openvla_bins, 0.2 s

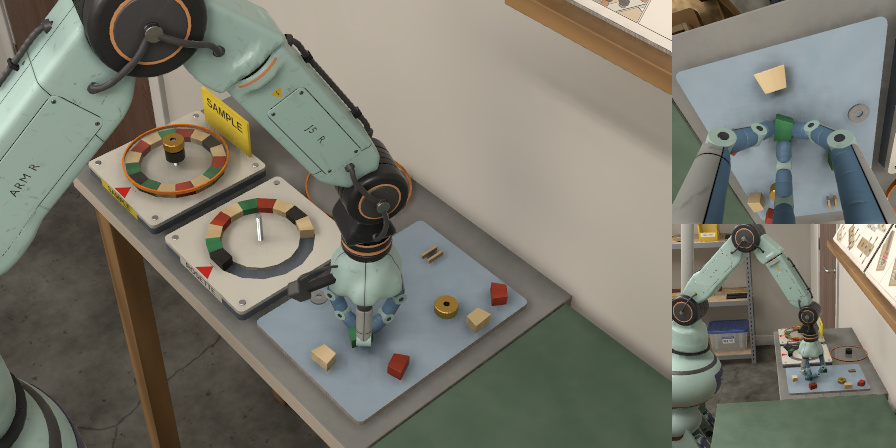R 37 133 1267, 1 72 69, 6 -69 72, 16, tips 0 -19 146, 14 10 146, -10 6 144. Base. Camera 1002, -1 -72 -69

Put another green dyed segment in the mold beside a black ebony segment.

128 127 127 128 128 128 3 128 128 128 129 128 128 128 128 128 128 128 128
